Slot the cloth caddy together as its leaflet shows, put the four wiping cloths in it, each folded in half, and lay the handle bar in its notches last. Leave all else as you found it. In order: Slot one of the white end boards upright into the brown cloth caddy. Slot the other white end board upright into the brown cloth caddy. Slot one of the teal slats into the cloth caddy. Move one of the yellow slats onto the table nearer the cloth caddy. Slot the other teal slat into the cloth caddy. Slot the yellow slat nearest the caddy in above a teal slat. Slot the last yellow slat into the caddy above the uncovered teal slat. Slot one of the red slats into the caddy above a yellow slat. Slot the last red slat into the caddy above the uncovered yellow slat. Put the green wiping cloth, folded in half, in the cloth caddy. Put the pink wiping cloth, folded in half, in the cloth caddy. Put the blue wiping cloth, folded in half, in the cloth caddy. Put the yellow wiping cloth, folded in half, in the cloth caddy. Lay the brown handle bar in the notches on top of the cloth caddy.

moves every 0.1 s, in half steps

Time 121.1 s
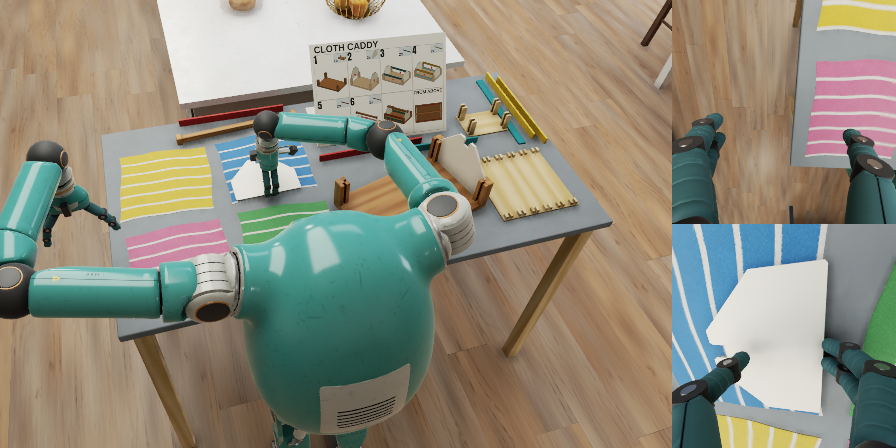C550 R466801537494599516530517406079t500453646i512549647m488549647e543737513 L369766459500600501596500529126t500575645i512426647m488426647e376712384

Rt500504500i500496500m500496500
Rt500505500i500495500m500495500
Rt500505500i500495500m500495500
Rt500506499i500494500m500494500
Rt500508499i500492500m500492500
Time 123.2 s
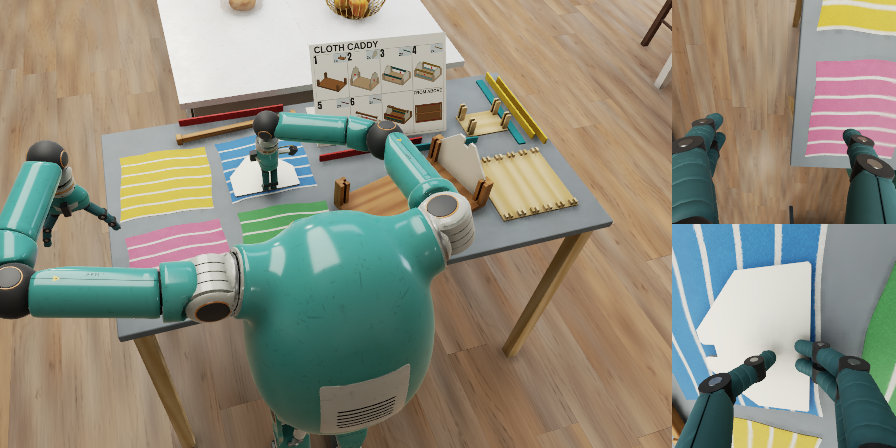C550 R466801537494599516530517406019t500483646i512519647m488519647e543737513 L369766459500600501596500529126t500575645i512426647m488426647e376712384

Rt500506500i500494500m500495500
Rt500506500i500495500m500495500
Rt500505500i500495500m500495500
Rt500506500i500494500m500495500
Ri500494500m500495500
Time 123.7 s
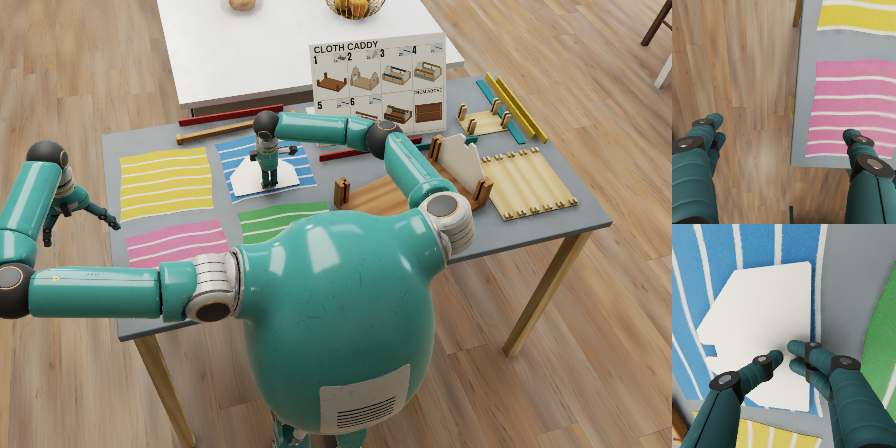C550 R466801537494599516530517406004t500491646i512512647m488513647e543737513 L369766459500600501596500529126t500575645i512426647m488426647e376712384

Ri500494500m500495500
Ri500495500m500494500
Ri500499500m500497500
Rt500504498i500497498m500497498
Rt500506497i500495498m500497498
Rt500509496i500493497m500495497
Rt500504498i500497499m500498499
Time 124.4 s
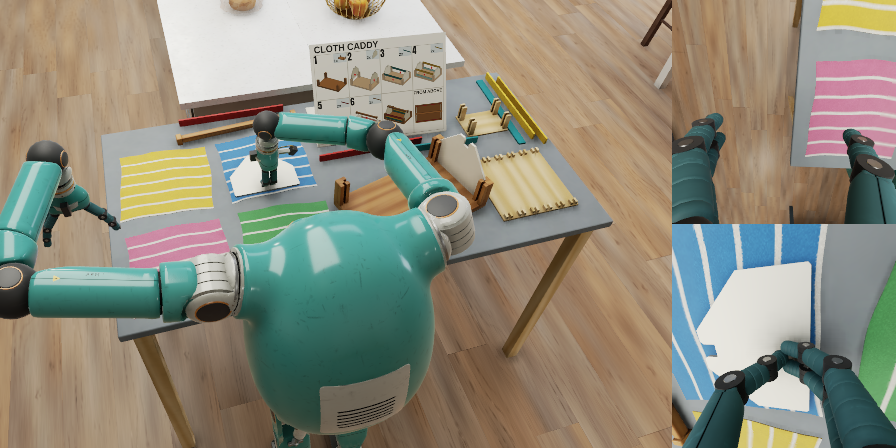C550 R466801537494599516530517406000t500496645i512505646m488506646e543737513 L369766459500600501596500529126t500575645i512426647m488426647e376712384

R498496501t500474507i500528506m500527506
R498492505t500428500i500574498m500567501
R496494511497500499500t500409483i500589484m500589484
R495504513492500497500t500433478i500579473m500575475
R492502521489500496500t500464479i500540477m500539479
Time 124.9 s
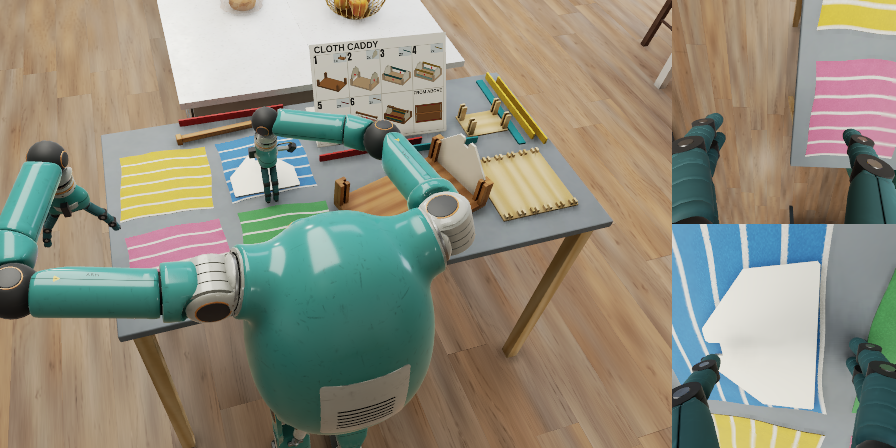C550 R465800539495599514530515406126t500421642i512578645m488577645e540736512 L369766458500600501596500529126t500575645i512426647m488426647e376712384

R490496526489500496500t500486489i500515489m500515489
R490498526489500496500i500503497m500504496
R489498524490500498500
R490498522490500498500t500498498
R494498516493500499500m500501499
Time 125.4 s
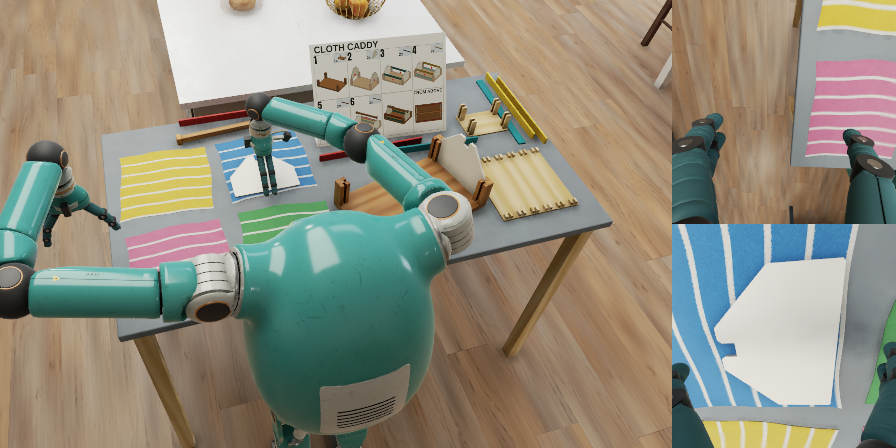C550 R462800546499600502531502405126t500398626i512601629m488601630e527734506 L369766459500600501596500529126t500575645i512426647m488426647e376712384

R497498508i500501499
R500500504
R499500503500500500500
hold
hold
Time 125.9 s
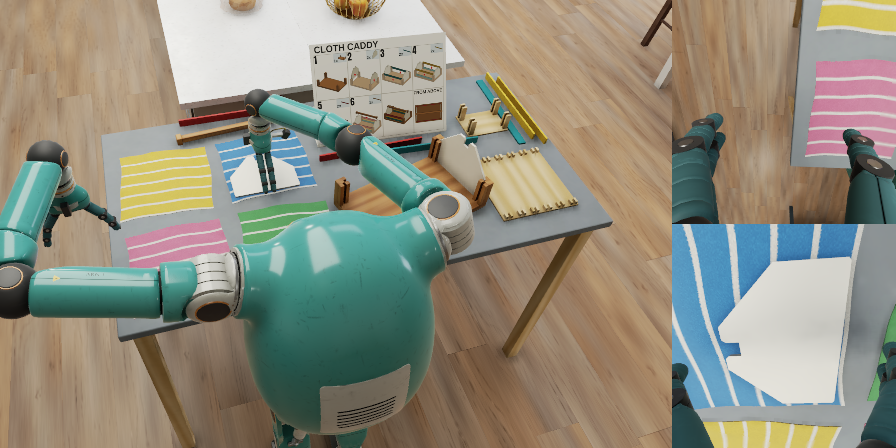C550 R462799547499600500531501405126t500398626i512601629m488601630e524733504 L369766459500600501596500529126t500575645i512426647m488426647e376712384

hold
Rt500501500i500501500
Rt500505505i500496504m500496504
Rt500514512i500485511m500487510
Rt500522516i500477515m500477515
Rt500522514i500477513m500477513
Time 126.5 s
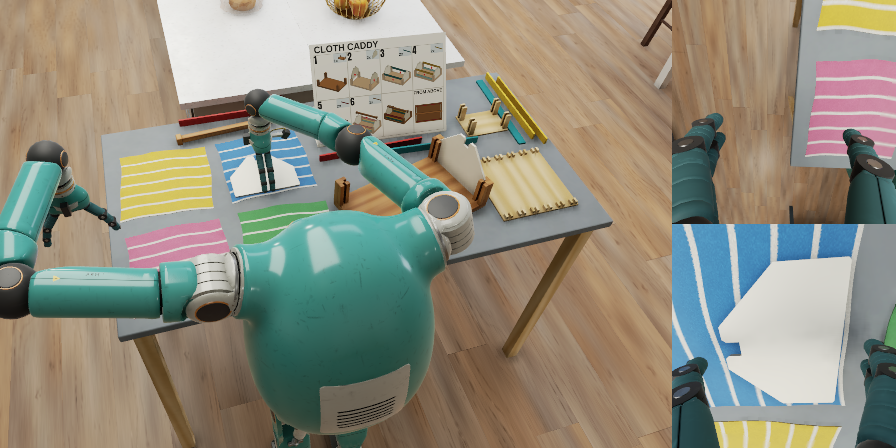C550 R462799547499600501531501405126t500414639i512585641m488585641e524733504 L369766459500600501596500529126t500575645i512426647m488426647e376712384

Rt500515509m500484508
hold
hold
Rm500499501
R502502499t500501500i500498501m500498501
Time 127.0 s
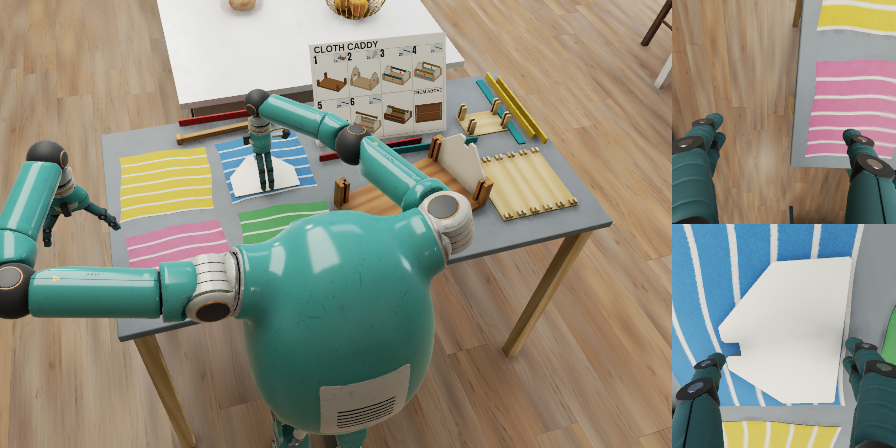C550 R462799547499600501531501405126t500425646i512575646m488574646e524733504 L369766459500600501596500529126t500575645i512426647m488426647e376712384

R502506499t500504502i500495502m500495502
R503510497t500501500i500499500m500499500
R504514494t500503501i500497501m500498501
R504516494497502499500t500506502i500495502m500496502
R503516492t500499499i500500499m500501499
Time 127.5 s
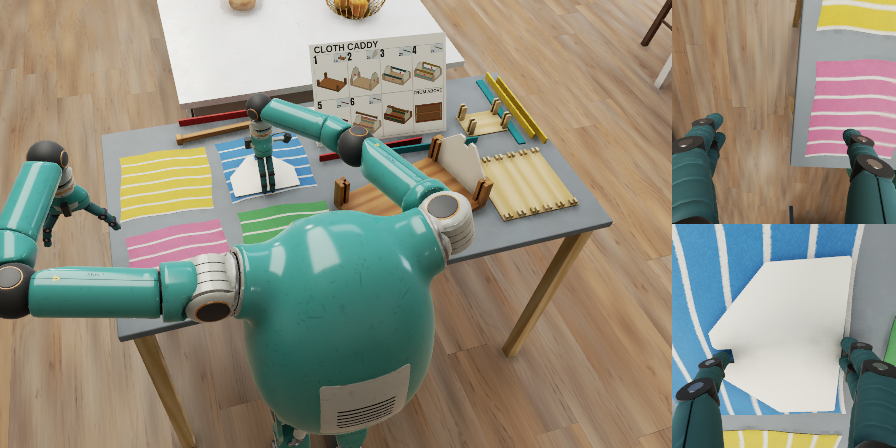C550 R463803545499600500530500405122t500431648i512569648m488570648e526735504 L369766459500600501596500529126t500575645i512426647m488426647e376712384

R502510490500500500500t500499500i500501500m500500499
R504506489t500502500i500498500m500498500
R506504484t500499499i500502499m500502499
R507504482
R505502482t500498499
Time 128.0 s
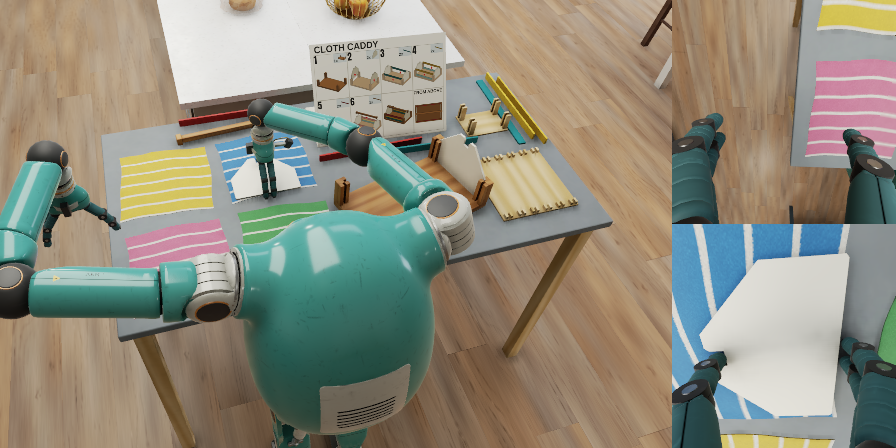C550 R464804542499600500530501405126t500426645i512571647m488571647e531737507 L369766459500600501596500529126t500575645i512426647m488426647e376712384

R506500484
R505500482
R507500482t500501500
R506500484
R504500489497500499500
